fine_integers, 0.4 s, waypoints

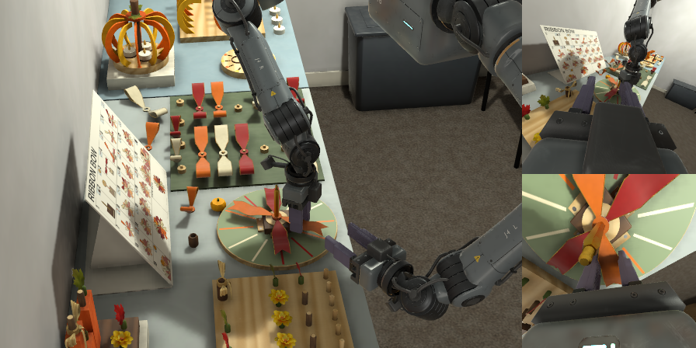R 291 8 37, 0 1 -100, -70 -72 0, 34. L 317 284 221, 33 -95 -1, -95 -33 -1, 49. Base. Camera 838 1339 1255, -26 -76 -60, -94 34 -2
29135,801,3662,-29057,11828,81,3399,31672,28355,22118,14524,-10435,14519,4904,0,0,0

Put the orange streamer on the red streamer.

29184,766,3677,-29056,11837,89,4599,31679,28356,22123,14506,-10438,14504,4904,3,-6,0
